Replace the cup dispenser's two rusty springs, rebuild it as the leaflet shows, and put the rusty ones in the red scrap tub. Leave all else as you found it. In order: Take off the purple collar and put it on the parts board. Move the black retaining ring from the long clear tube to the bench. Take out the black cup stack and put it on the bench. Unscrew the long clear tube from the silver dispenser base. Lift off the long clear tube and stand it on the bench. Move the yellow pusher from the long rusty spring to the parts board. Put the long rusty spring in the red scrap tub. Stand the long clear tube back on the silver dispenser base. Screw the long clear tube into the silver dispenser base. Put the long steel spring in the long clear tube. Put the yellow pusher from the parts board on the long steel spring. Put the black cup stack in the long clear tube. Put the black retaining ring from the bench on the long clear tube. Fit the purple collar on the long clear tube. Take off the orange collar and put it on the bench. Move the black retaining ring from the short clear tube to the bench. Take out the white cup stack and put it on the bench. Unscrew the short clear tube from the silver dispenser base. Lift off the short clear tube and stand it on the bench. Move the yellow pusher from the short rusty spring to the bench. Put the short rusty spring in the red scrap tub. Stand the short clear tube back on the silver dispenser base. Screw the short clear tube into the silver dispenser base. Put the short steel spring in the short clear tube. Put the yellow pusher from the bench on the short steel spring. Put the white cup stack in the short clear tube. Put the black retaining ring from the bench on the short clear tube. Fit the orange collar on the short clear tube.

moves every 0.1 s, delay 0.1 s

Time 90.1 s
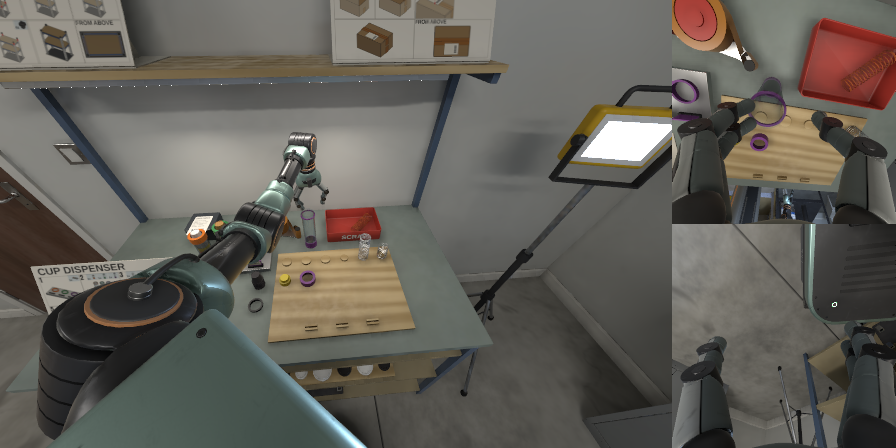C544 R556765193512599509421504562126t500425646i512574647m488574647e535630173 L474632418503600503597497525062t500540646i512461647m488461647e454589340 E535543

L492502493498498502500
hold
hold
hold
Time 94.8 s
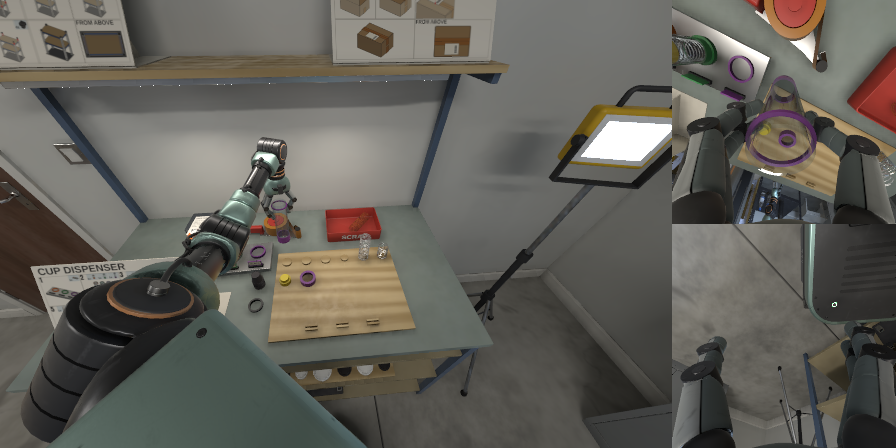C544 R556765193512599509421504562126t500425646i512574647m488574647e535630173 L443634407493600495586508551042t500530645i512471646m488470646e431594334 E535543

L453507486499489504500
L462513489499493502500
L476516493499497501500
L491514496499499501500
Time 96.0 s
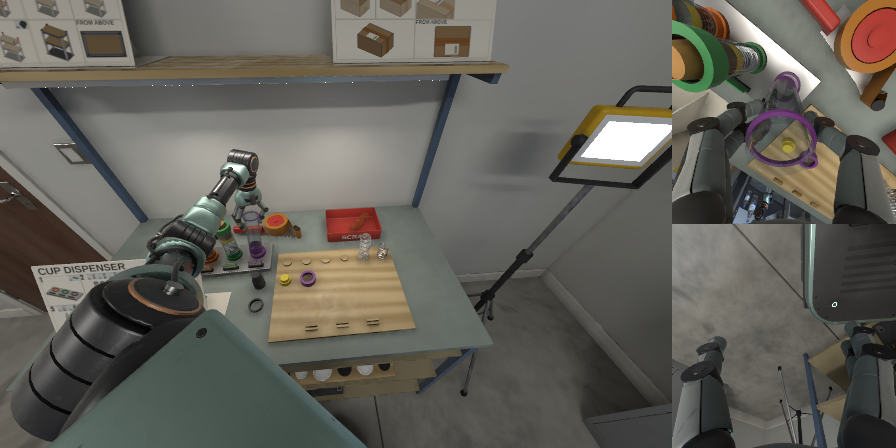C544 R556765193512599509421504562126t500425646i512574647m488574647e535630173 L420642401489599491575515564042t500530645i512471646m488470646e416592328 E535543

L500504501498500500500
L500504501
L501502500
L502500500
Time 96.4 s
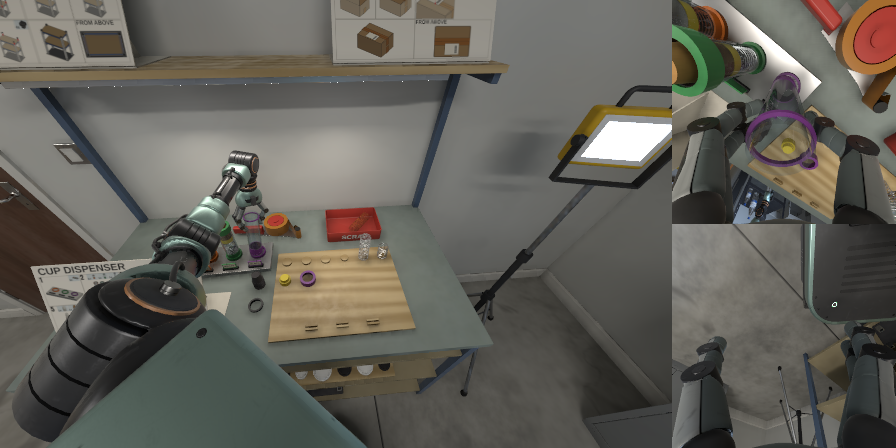C544 R556765193512599509421504562126t500425646i512574647m488574647e535630173 L420644402489599488575516564042t500530645i512471646m488470646e418593330 E535543

L503498501
L504498501
hold
L500498498502500499500
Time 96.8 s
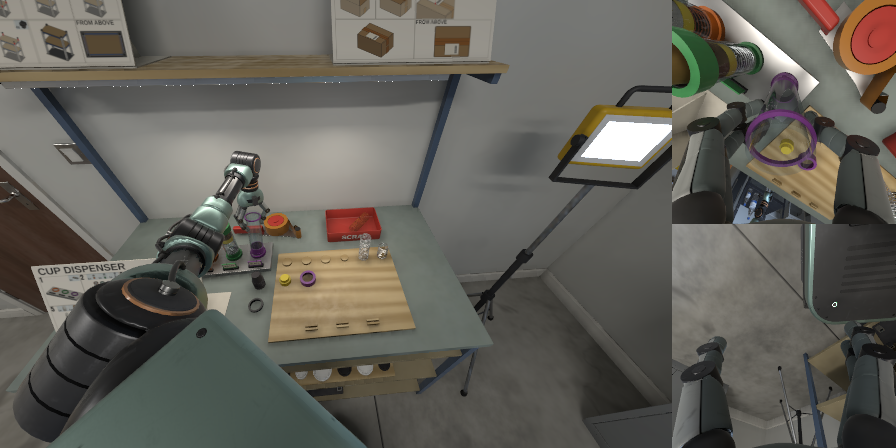C544 R556765193512599509421504562126t500425646i512574647m488574647e535630173 L421644403489599489575516564042t500530645i512471646m488470646e420593331 E535543

L497498496503500497500
L494498494504500496500
L494499493504500495500
L494499493504500495500
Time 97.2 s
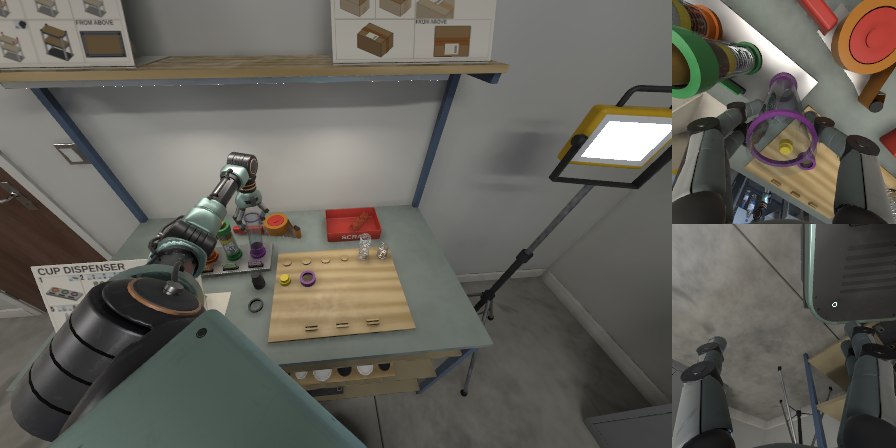C544 R556765193512599509421504562126t500425646i512574647m488574647e535630173 L420644402492599492576512564042t500530645i512471646m488470646e415593328 E535543

L495499493504500495500
L495499494503500496500
L496499495502500497500
L498499498
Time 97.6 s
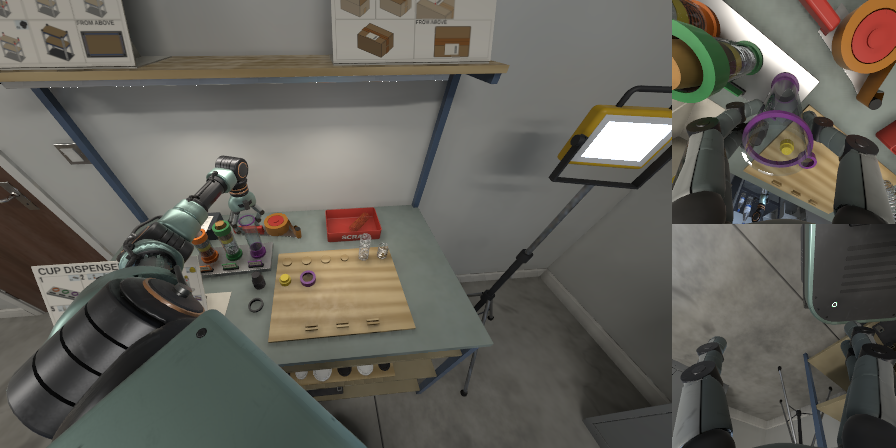C544 R556765193512599509421504562126t500425646i512574647m488574647e535630173 L418645400498600497576503565042t500528645i512470646m488468647e405589323 E535543

L499499498
hold
hold
L500498498501504500500
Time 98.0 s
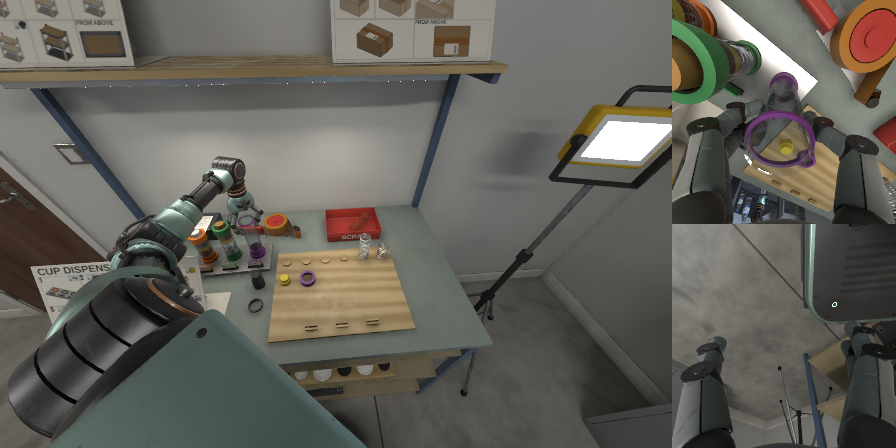C544 R556765193512599509421504562126t500425646i512574647m488574647e535630173 L417645399499600498576502565042t500529645i512470646m488469646e403588322 E535543

L500498498501509500500
L500498498500515500500
L500498498500522500500
L500499498500531500500
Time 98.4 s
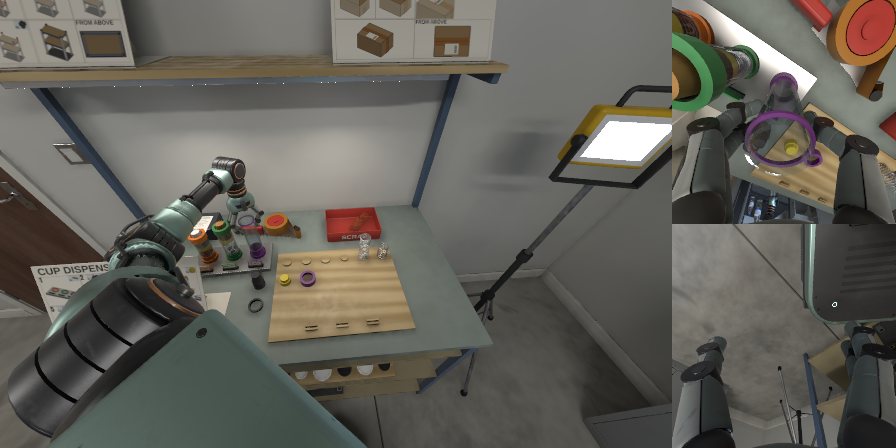C544 R556765193512599509421504562126t500425646i512574647m488574647e535630173 L417645399499600498583501555042t500529645i512470646m488469646e403588322 E535543

L500499498500540500500
L500498498500549500500m500520495
L500499498500555500500
L499499498500557500500
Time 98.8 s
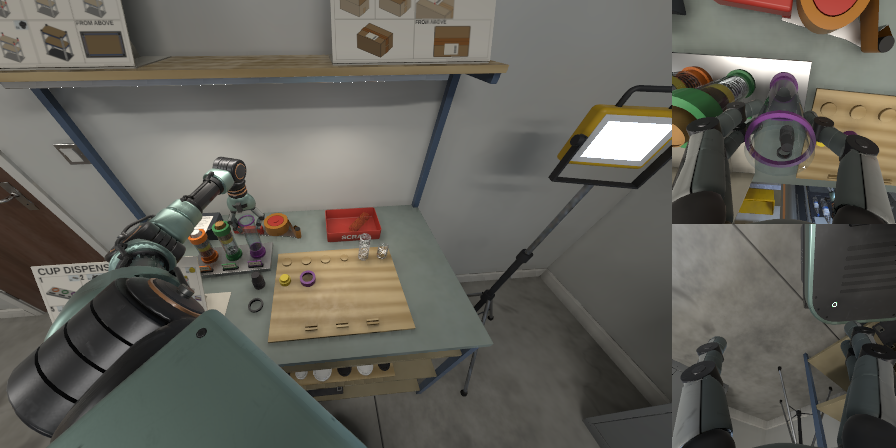C544 R556765193512599509421504562126t500425646i512574647m488574647e535630173 L418645399499600499600501503042t500529645i512470646m488469646e402588322 E535543

L499498497501558500500
L499499498501559500500
L498499498500558500500
L498498498500558500500
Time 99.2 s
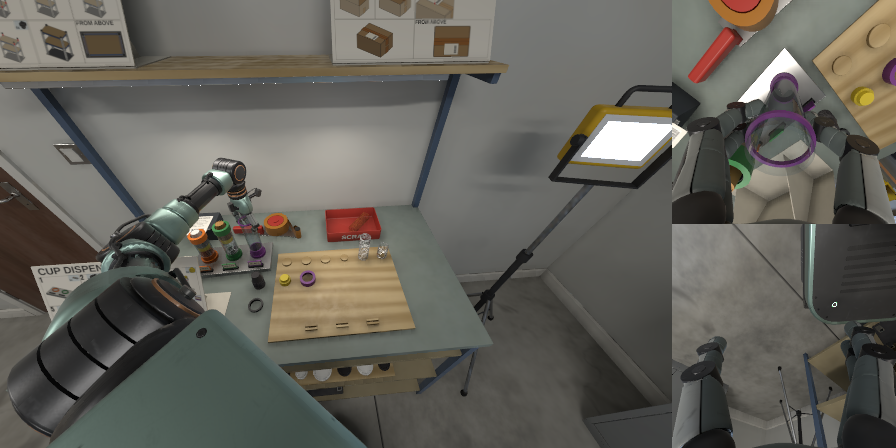C544 R556765193512599509421504562126t500425646i512574647m488574647e535630173 L418645399498600501569502427042t500529645i512471646m488469646e400587321 E535543

L498499498500558500500
L498499499500558500500
L498498499500557500500
L498498499501558500500
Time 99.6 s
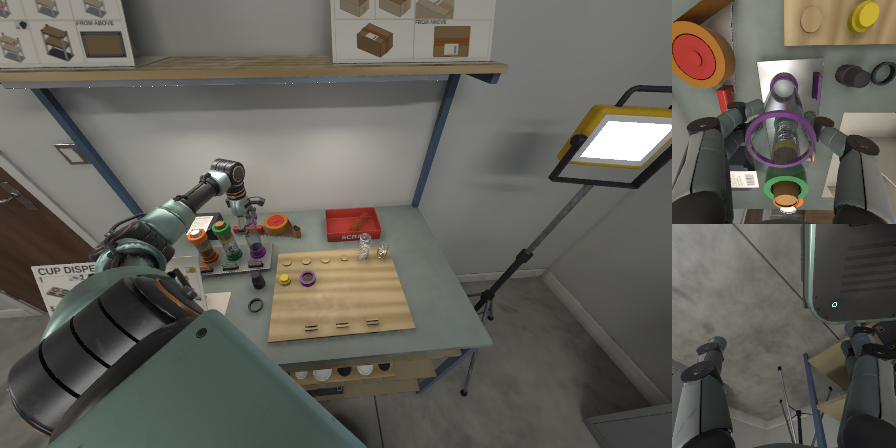C544 R556765193512599509421504562126t500425646i512574647m488574647e535630173 L417645398500600501491501400042t500529645i512471646m488469646e399586320 E535543

L498499500501558501500
L498499500500558501500
L498498500500557500500
L498499501500557500500
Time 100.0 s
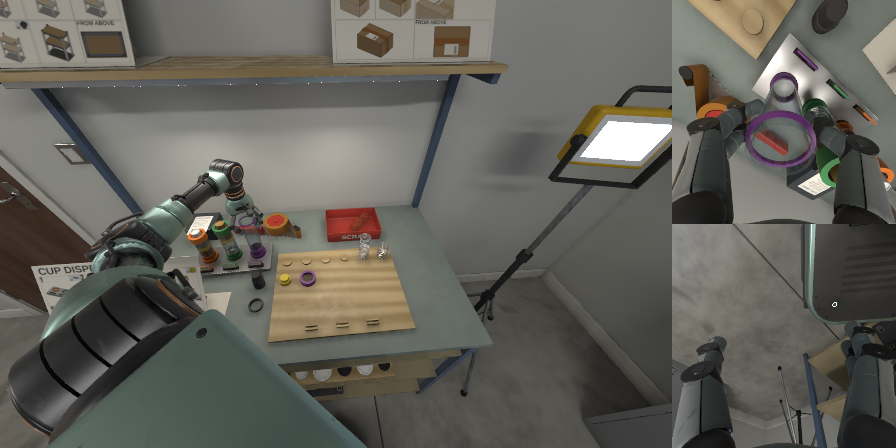C544 R556765193512599509421504562126t500425646i512574647m488574647e535630173 L417645398501600502419501441042t500529645i512471646m488469646e398585320 E535543

L499499501501558500500
L499498501501558500500
L499499501500559500500
L500499501500558500500
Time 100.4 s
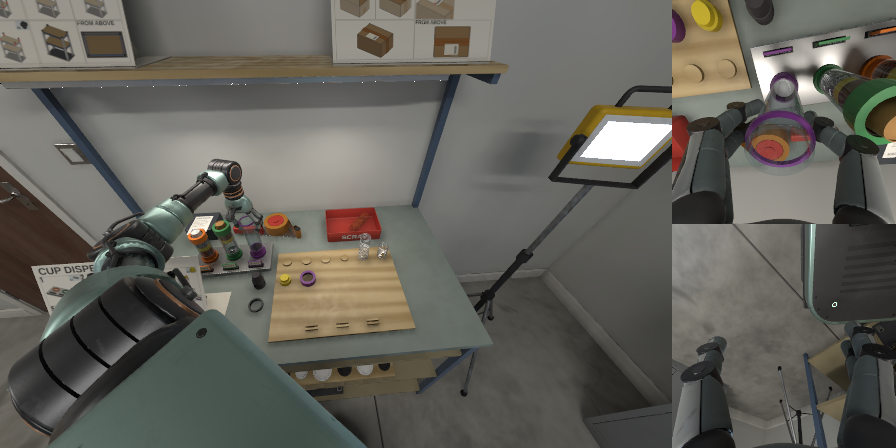C544 R556765193512599509421504562126t500425646i512574647m488574647e535630173 L417645399502600501402502521042t500529645i512470646m488469646e399585320 E535543

L500499501501558500500
L501499501501557500500
L501498500500555501500
L501498500500545501500
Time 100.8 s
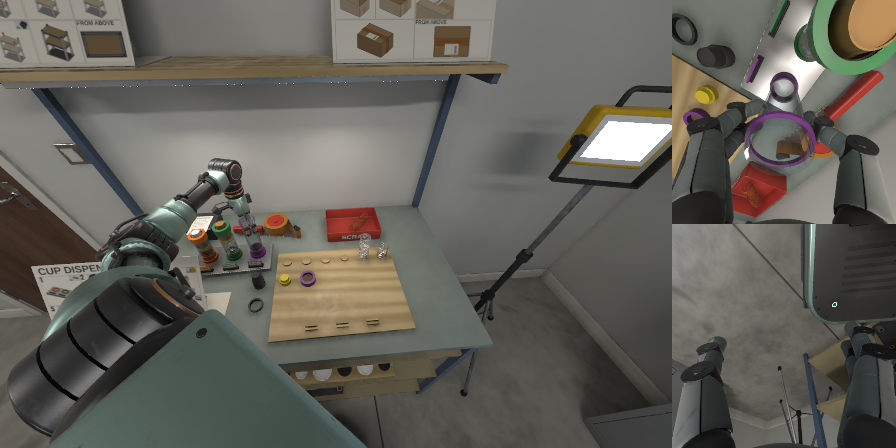C544 R556765193512599509421504562126t500425646i512574647m488574647e535630173 L416645399502600499451502587042t500529645i512470646m488469646e401587321 E535543

L501499500500533500500
L501498499501522500500
L500498499501513500500
L500498499500507500500
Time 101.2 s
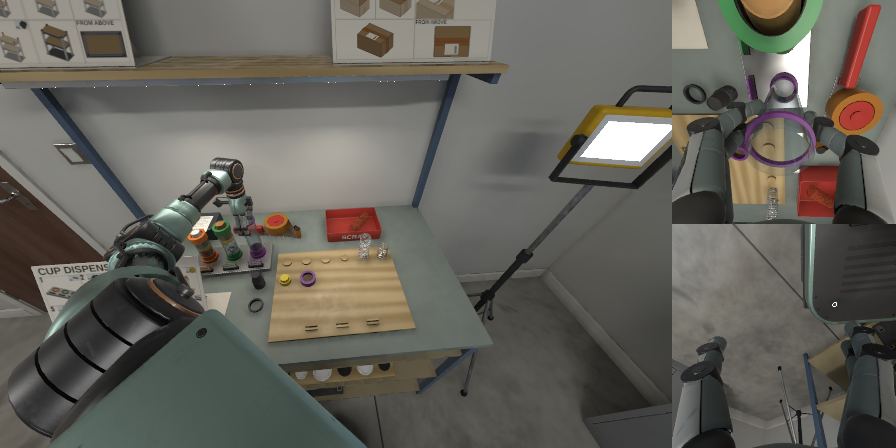C544 R556765193512599509421504562126t500425646i512574647m488574647e535630173 L417645399501600498501502600042t500529645i512471646m488469646e402588322 E535543

hold
Lt500476491i500517496m500519495
hold
L500499499t500482494i500513497m500515497
L501499498501498501500t500494498i500505499m500505499
